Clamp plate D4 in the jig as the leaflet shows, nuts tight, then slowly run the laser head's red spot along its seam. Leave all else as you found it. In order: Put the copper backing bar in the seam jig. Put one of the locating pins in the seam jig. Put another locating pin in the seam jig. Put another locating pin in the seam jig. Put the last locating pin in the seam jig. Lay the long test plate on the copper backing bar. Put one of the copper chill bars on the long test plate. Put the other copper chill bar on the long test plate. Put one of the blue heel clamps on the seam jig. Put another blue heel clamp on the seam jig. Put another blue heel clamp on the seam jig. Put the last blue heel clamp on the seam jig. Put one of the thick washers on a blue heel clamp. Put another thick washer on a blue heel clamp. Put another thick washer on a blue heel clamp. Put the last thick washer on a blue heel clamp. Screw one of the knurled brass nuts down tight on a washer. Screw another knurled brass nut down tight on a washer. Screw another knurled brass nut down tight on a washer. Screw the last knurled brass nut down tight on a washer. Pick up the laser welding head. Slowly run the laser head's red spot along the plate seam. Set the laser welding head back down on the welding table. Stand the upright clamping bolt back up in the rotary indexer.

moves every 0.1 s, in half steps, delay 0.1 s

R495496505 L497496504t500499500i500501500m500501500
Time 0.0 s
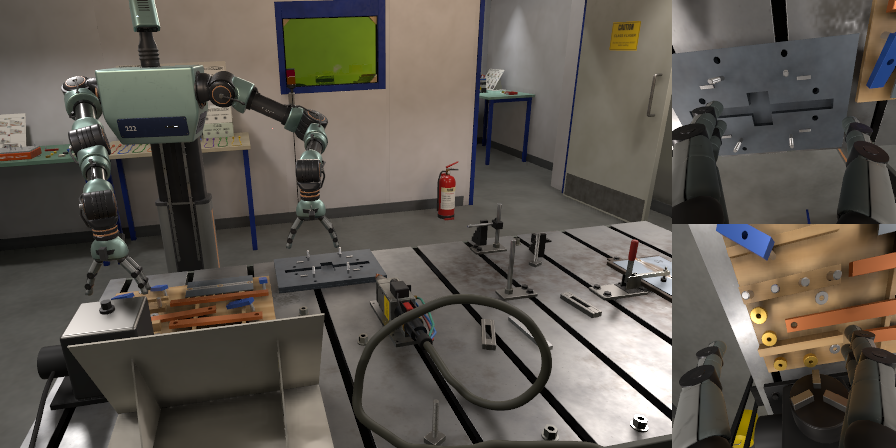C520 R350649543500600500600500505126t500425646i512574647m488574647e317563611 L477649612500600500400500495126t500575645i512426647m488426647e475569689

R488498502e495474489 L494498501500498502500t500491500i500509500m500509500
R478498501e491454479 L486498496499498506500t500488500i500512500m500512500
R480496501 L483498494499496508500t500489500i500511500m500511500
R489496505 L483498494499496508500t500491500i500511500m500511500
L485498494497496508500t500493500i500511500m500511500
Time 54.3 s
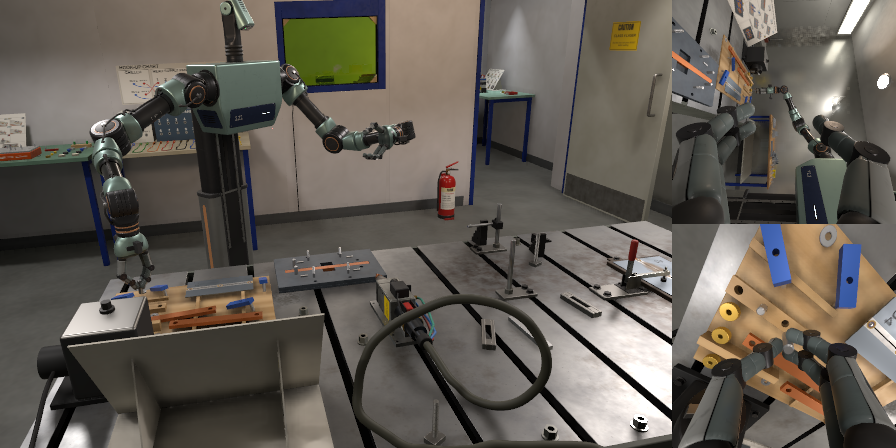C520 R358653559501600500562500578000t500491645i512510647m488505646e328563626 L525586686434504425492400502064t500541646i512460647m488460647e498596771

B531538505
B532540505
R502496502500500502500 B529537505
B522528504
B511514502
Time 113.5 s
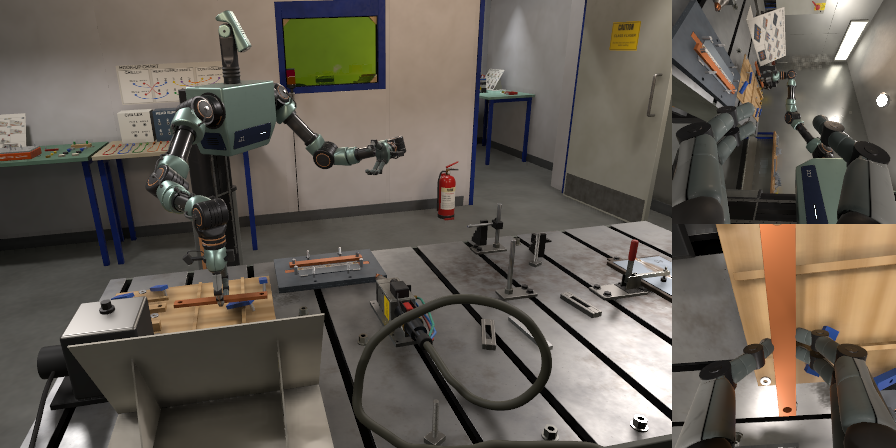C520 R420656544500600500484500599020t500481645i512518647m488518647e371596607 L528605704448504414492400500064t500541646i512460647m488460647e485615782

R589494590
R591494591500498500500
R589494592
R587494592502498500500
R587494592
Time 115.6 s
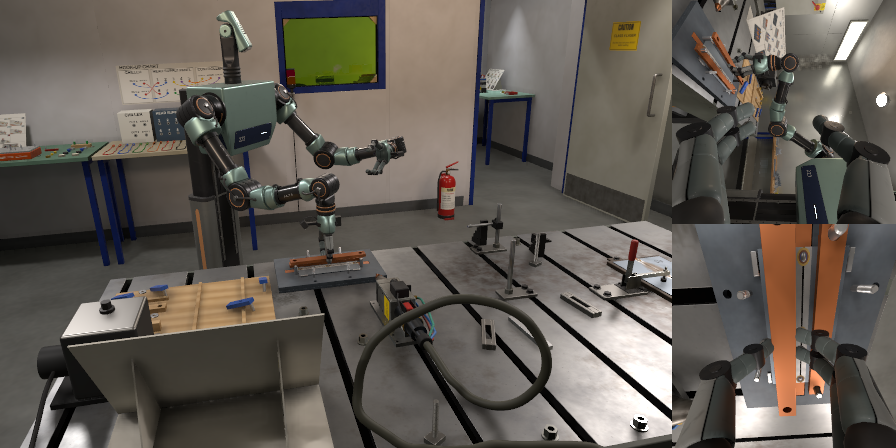C520 R488661614500600503480497598020t500481645i512518647m488518647e419618649 L528605704448504414492400500064t500541646i512460647m488460647e485615782

hold
hold
hold
R498498500498500502500
R500500500
R500502502
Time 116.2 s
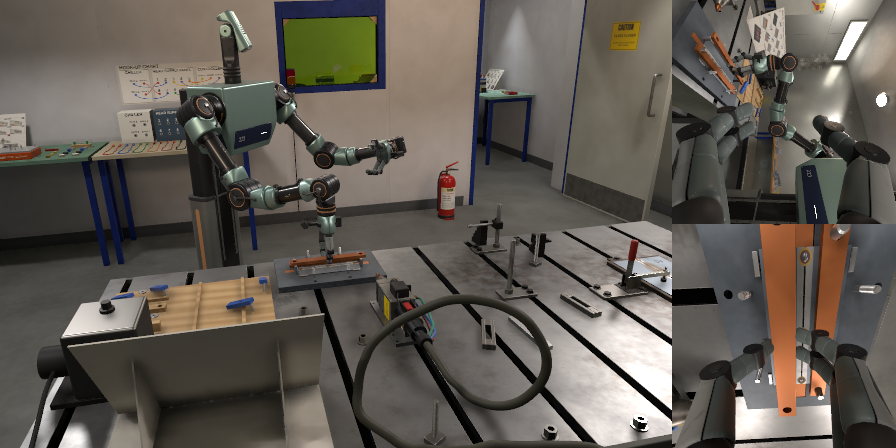C520 R488662613499600502480498598020t500481645i512518647m488518647e419618649 L528605704448504414492400500064t500541646i512460647m488460647e485615782

R500502500
R498504500
R498504502
R496508501
R498514502
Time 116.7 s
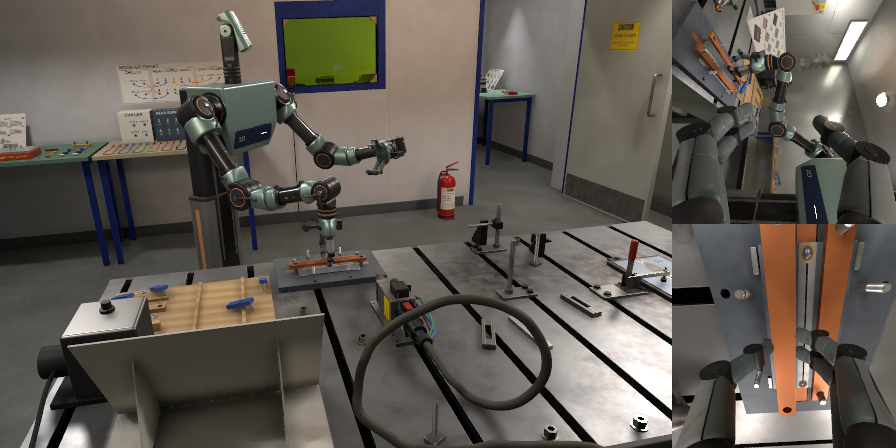C520 R489664613499600502480498598020t500481645i512518647m488518647e420618650 L528605704448504414492400500064t500541646i512460647m488460647e485615782

R498516502
R498514502
R498506502
hold
hold
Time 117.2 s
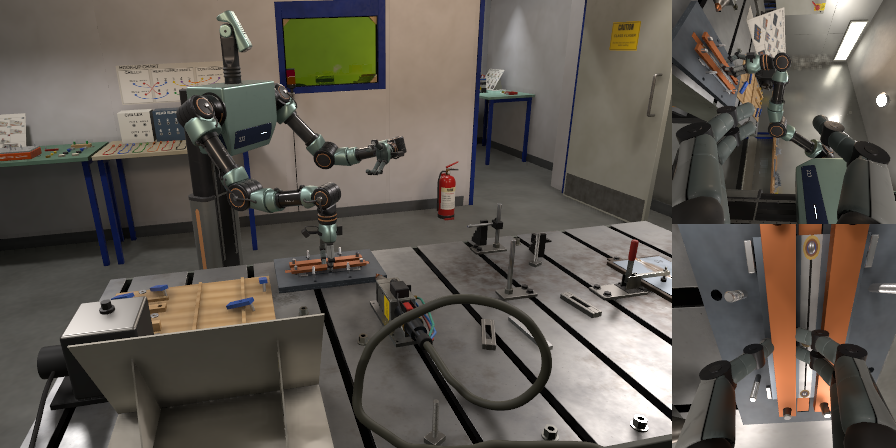C520 R489669613499600502480498598020t500481645i512518647m488518647e419618650 L528605704448504414492400500064t500541646i512460647m488460647e485615782

hold
hold
R498498500500502500500t500512496i500490497m500489497
Rt500499500i500499500m500499500
Rt500498500i500501500m500501500
R496492501t500498500i500503500m500503500
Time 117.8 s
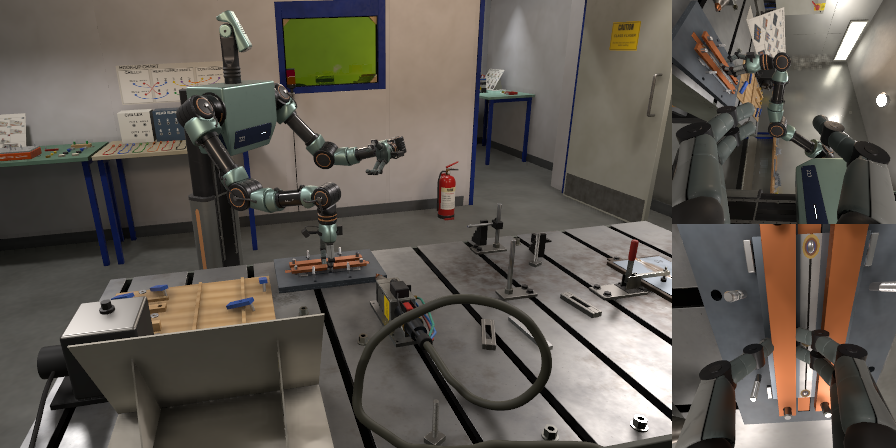C520 R489669613499600502481498598021t500480645i512519647m488519647e419618650 L528605704448504414492400500064t500541646i512460647m488460647e485615782

R498468500498506500500t500498500i500504500m500504500
R492444499494516499500t500495500i500506500m500507500
R469438492488546496500
R437446486483574494500
R405468473479590489500
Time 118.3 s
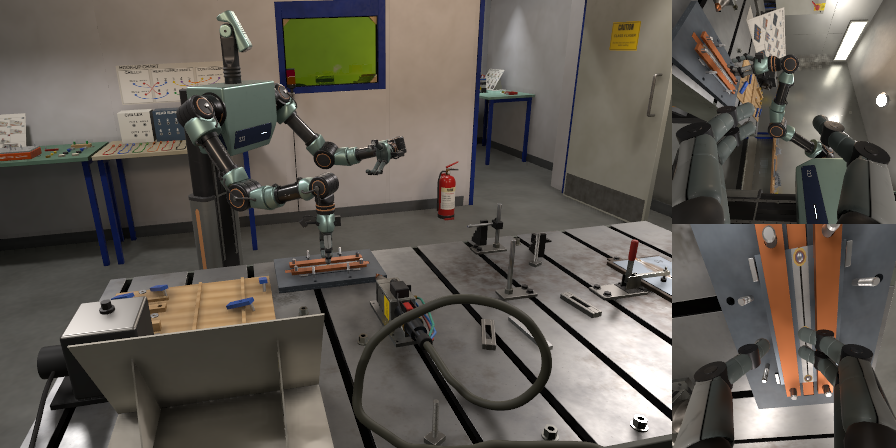C520 R487659612500600498496502600033t500475646i512524647m488525647e418619650 L529605704448504414492400500064t500541646i512460647m488460647e485615782

R383488466480592485500
R375500465482590482500
R374500463483590480500
R383500466485584476500
R387500469485582474500
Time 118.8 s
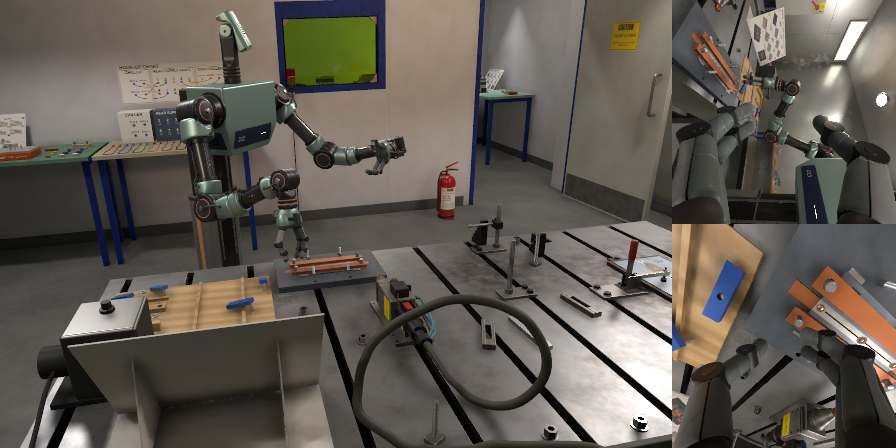C520 R461655605505598479566512574036t500473646i512526647m488527647e387628647 L528605704448504414492400500064t500541646i512460647m488460647e485615782

R408512476489566476500
R436530483492546483500
R465530491495526489500
R486514498
hold
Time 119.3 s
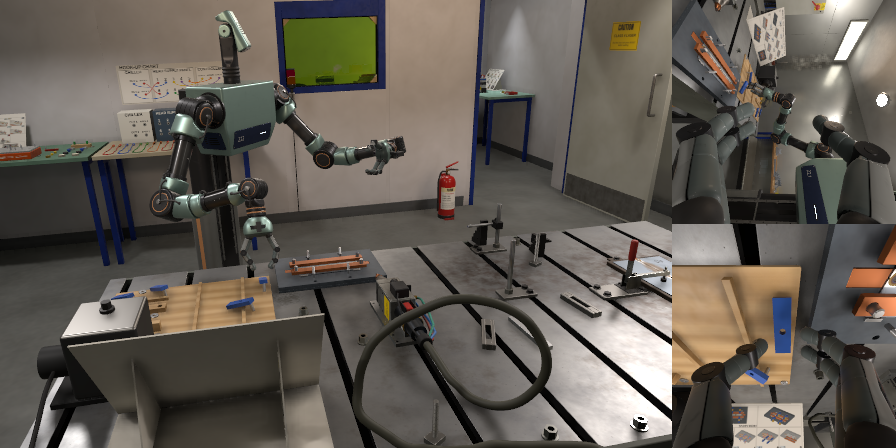C520 R438659597508594466597501525036t500473646i512526647m488527647e358622638 L528605704448504414492400500064t500541646i512460647m488460647e485615782

hold
R499518492504502503500
R500536484506504503500
R502542484
R502538488
